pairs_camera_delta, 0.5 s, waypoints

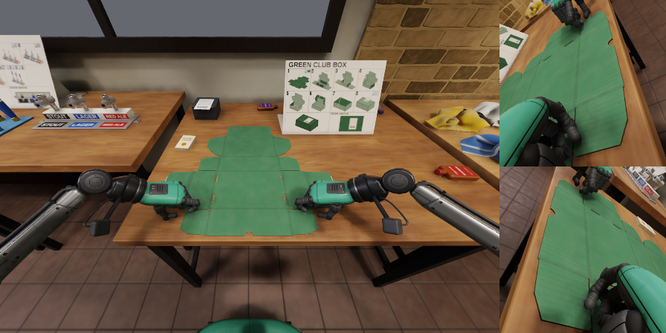R 179 138 487, -13 68 72, -94 -31 13, 16, tips 16 25 106, 17 70 108, 6 43 75, -10 40 66, -21 39 60. L -191 140 486, 11 68 73, -95 30 -13, 16, tips 16 -25 106, 17 -69 108, 6 -44 75, -10 -40 66, -22 -39 60. Base. Head 0 32. Camera 439, 0 -71 -70

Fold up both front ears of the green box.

R: position x=-5 y=+2 z=+1 rotation rx=-0.1 ry=-0.2 rz=+0.2 grip=+2 thumb thumb_x=+1 thumb_y=-2 thumb_z=+1 index index_x=+0 index_y=+0 index_z=+0 middle middle_x=+0 middle_y=+0 middle_z=+0 ring ring_x=+0 ring_y=+0 ring_z=+0 little little_x=+0 little_y=-1 little_z=+0 | L: position x=+4 y=+1 z=+1 rotation rx=-0.1 ry=+0.1 rz=-0.1 grip=+3 thumb thumb_x=+2 thumb_y=+3 thumb_z=+2 index index_x=+0 index_y=+0 index_z=+0 middle middle_x=+0 middle_y=+0 middle_z=+0 ring ring_x=+0 ring_y=+0 ring_z=+0 little little_x=+1 little_y=+0 little_z=+0
